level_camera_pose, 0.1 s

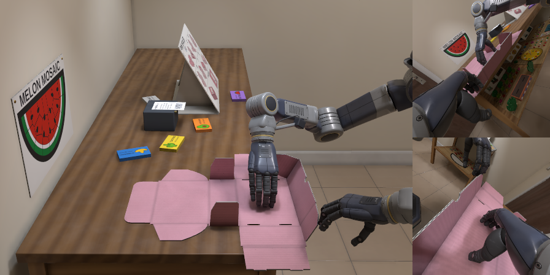R 159 668 1074, -2 100 -1, 0 -1 -100, 77, tips 15 0 125, 21 92 125, 4 91 125, -12 92 122, -28 94 108. L 304 645 876, -28 94 20, 77 35 -54, 55, tips 15 -12 124, 21 -82 125, 4 -82 125, -12 -82 122, -28 -85 110. Base. Camera 1464, 0 42 91, 100 1 0
R540667519498600499500499400077t500500500i500500500m500500500r500500500l500500500 L576661469472594520577535446055t500500500i500500500m500500500r500500500l500500500 B500500500

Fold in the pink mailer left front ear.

R540671519500600500500500400075t501505500i500501500m500504502l500501500 L574662469472594520577534446055
